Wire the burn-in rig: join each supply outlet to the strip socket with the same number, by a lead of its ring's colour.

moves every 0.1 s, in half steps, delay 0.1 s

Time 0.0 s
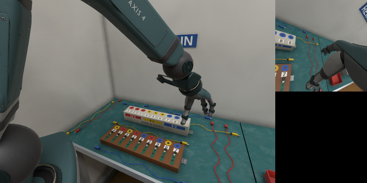C523 R549572354500600500590500543096t515488623i521606624m504606625e461467307

hold
Rm500498500
Ri498500500m500481499
Ri496500500m500456485
Ri495500500m501446462
Rm502460457
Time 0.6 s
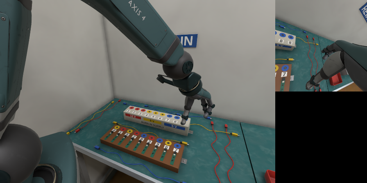C523 R549572354500600500590500543080t515488623i517606624m504560608e461467307

Ri498500500m502483470
Rm501496488
Rm500499494
Rm500500495
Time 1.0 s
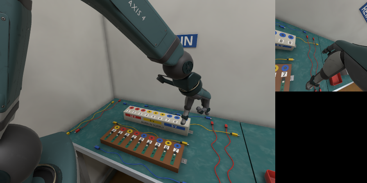C523 R549572354500600500590500543072t515488623i516605624m506543578e461467307

R500494500
R500482500e500482500
R500464500e500464500
R500452500e498454499
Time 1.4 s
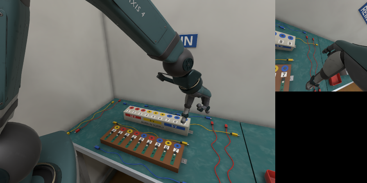C523 R549568354500600500590500543072t515488623i516605624m506544574e461463307

R500448500e495456497
R500452500e497458498
R500460500e500458500
R500460500e502458501
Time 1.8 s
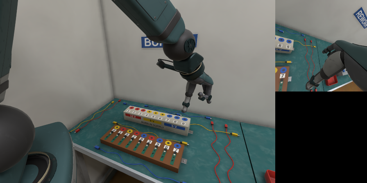C523 R549558354500600500590500543072t515488623i516606624m506544574e461454307

R500466500e503458502
R500480500e507468504
hold
R500500500
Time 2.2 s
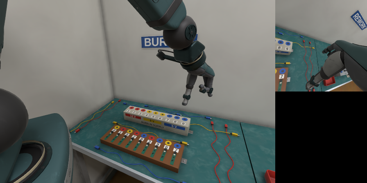C523 R549553354500600500590500543072t515488623i516606624m506544574e462447308

hold
hold
hold
B500500497
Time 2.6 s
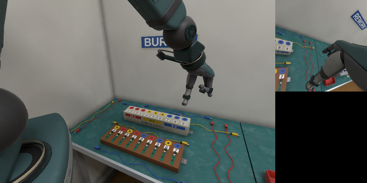C523 R549553354500600500590500543072t515488623i516606624m506544574e461448307

B500500488
B500500476
R502500497 B500500463
B500500453
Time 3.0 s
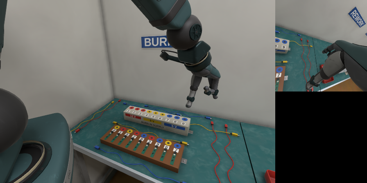C523 R553553346500600500593500538072t515488623i516606624m506544574e463448305

B500500443
B500500435
R501500498 B500500428
B500500424
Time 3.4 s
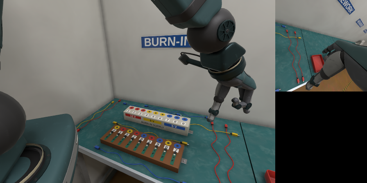C523 R562553321500600500598500520072t515488623i516606624m506544574e465448298

B500500421
B500500420
B500500421
B500500425
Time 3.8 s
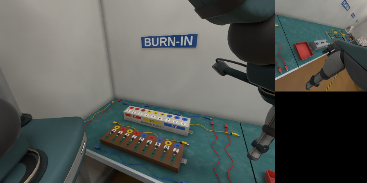C523 R565553288500600500600500497072t515488623i516606624m506544574e466448288

B500500430
B500500435
B500500443
B500500453
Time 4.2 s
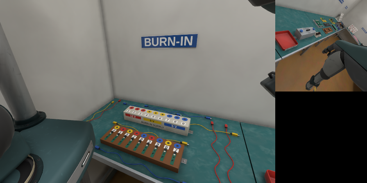C523 R562553261500600500597500477072t515488623i516606624m506544574e465448280

B500500465
R500498502 B500500477
B500500489
R500500502 B506500497
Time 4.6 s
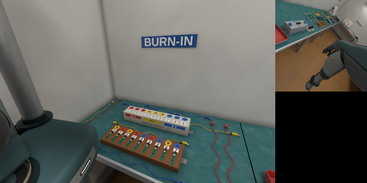C523 R560553251500600500595500470072t515488623i516606624m506544574e464448277

B520500500
B536500501
B546500501
B548500501
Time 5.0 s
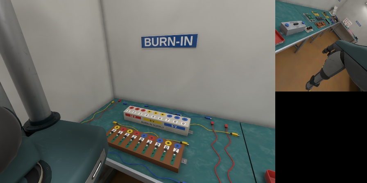C523 R572553247500600500595500470072t515488623i516606624m506544574e476448273

B541500500
B527500500
B511500501
B501500506
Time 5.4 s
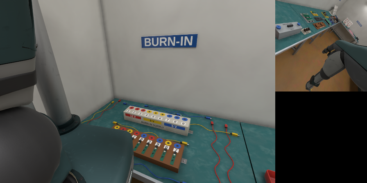C523 R585553244500600500595500470072t515488623i516606624m506544574e488448269

B499500515
B500500525
B500500534
R500500502 B500500542
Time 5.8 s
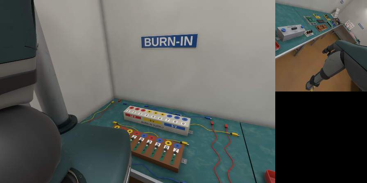C523 R586553253500600500597500477072t515488623i516606624m506544574e488448272

B500500550
B500500557
B500500564
R500500502 B500500570
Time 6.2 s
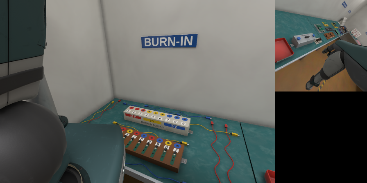C523 R589553276500600500600500493072t515488623i516606624m506544574e489448279

B500500575
B500500578
B500500581
B500500584
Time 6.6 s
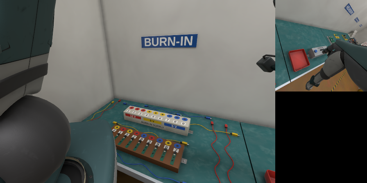C523 R587553308500600500599500516072t515488623i516606624m506544574e489448288

B500500585
B500500584
B500500582
B500500580
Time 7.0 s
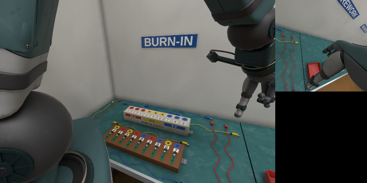C523 R576553341500600500592500539072t515488623i516606624m506544574e486448298

B500500577
B500500572
B500500567
B500500560
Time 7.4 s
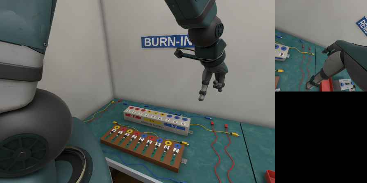C523 R560553367500600500581500558072t515488623i516606624m506544574e482448306

R500500500 B500500553
B500500546
R501500499 B500500538
B500500528
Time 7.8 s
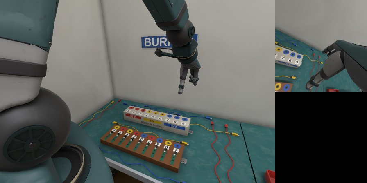C523 R547553382500600500572500569072t515488623i516606624m506544574e478448311

B500500519
B500500510
R502500499
hold
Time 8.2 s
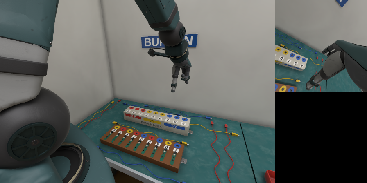C523 R543553386500600500570500572072t515488623i516606624m506544574e477448312

hold
hold
R497502500t500501500i500499500
R484508505504502502500t500512501i500489501
R466518511507502502500t500514501i500487501
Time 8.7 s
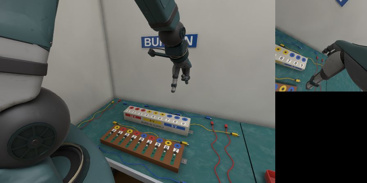C523 R542554386499600501570500571066t515492624i516601625m506544574e477448312

R442532520514504505500t500514501i500485501
R422544527518504507500t500513500i500486500
R412550530519504508500t500513500i500487500
R409552533520504510500t500513500i500488500
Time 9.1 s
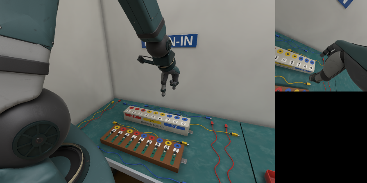C523 R528562391495599512572495569038t515510624i516582625m506544574e475448314

R407552534521502511500t500511500i500488500
R406554535521502514500t500509500i500489500
R405554534521500514500t500509500i500495500
R405554534519500515500t500498500i499500500
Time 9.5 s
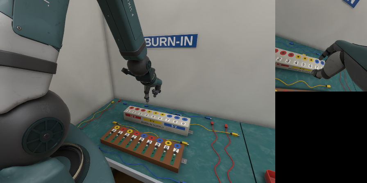C523 R509573398487595527574491567019t515522625i516569625m506543574e475451323

R405552534521498517500t501510498i501488497m500500499
R406552535519498518500t500503500i500498500m500500501
R406554535518498519500t501512498i501490498m500500499
R407554534519498521500t499499500i499504501m500500501
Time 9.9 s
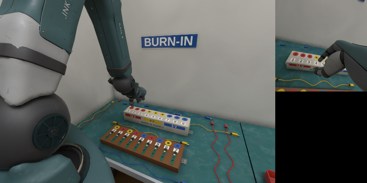C523 R489584406475588539574491566010t516528624i516564624m506543574e474458338

R406554532519496521500t499498501
R406554532517496522500
R409556533516496523500
R413562532516498523500
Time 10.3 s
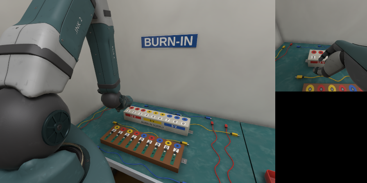C523 R470595413461578549574495567014t515526625i515567625m506543575e469471354

R431574526514500525500
R452584517512504521500
R475576507508502514500
R490558500
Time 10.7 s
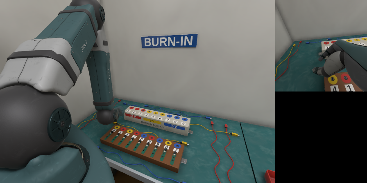C523 R458611417451567556575500566014t515526625i515567625m506543575e464490369

R499530498
hold
hold
hold
R507512515496500498500
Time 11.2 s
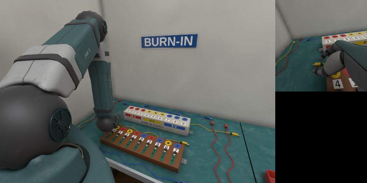C523 R458615417451567556575500566014t515526625i515567625m506543575e464494371

R510524530494498495500
R511530534492498493500
R510530530494498495500
R508530519
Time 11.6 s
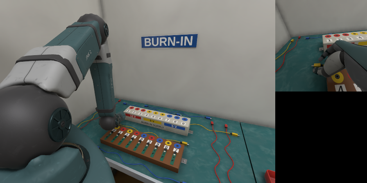C523 R460620423453571552574500567014t515526625i515567625m506543575e465498372

R503528508499500498500
R501516502
hold
Rt499506499i500496500
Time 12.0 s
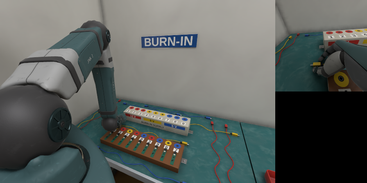C523 R460624424453571552574500567013t516527625i515567625m506543575e465501373

hold
Ri500496500
Rt499504500i500495500
Ri500495500
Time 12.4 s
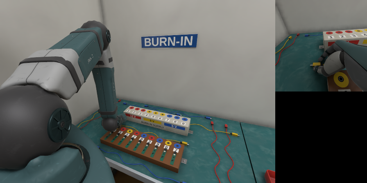C523 R461624425453571552574500567008t516532624i516565626m506543575e465501373

Rt499503500i500494500
Rt499504500i500492499
Rt499504500i500491499
Rt500504500i501491499
